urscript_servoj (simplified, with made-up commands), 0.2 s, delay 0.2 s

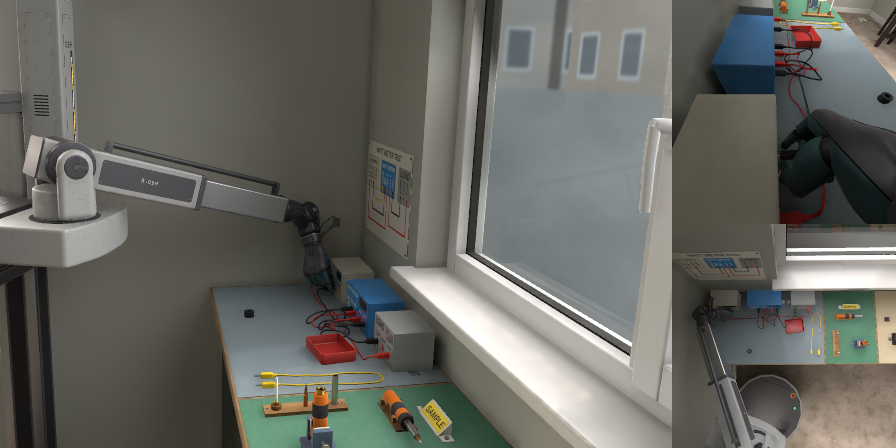R joints -45 74 266 -30 -78 160, 651 458 37, 46 26 -85, -7 -94 -33, 1, tips 9 38 118, 15 76 123, 7 34 79, -8 29 71, -18 31 63. Torso joints 690. Base. Camera 858 -1565 678, -10 97 -22, 99 11 4
servoj([-0.7937, 1.2990, 0.266, -0.5194, -1.3572, 2.7852])
rq_move(251)
set_thumb([0.009, 0.038, 0.118])
set_index([0.015, 0.076, 0.123])
set_middle([0.007, 0.034, 0.079])
set_ring([-0.008, 0.029, 0.071])
set_little([-0.018, 0.031, 0.063])
set_torso([0.690])
set_base([0.000, 0.000, 0.0000])

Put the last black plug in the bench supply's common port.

servoj([-0.7935, 1.2996, 0.267, -0.5199, -1.3554, 2.7858])
rq_move(189)
set_thumb([0.022, 0.015, 0.123])
set_index([0.015, 0.071, 0.123])
set_middle([0.007, 0.037, 0.086])
set_ring([-0.009, 0.031, 0.076])
set_little([-0.017, 0.032, 0.068])
set_base([0.000, 0.000, 0.0003])
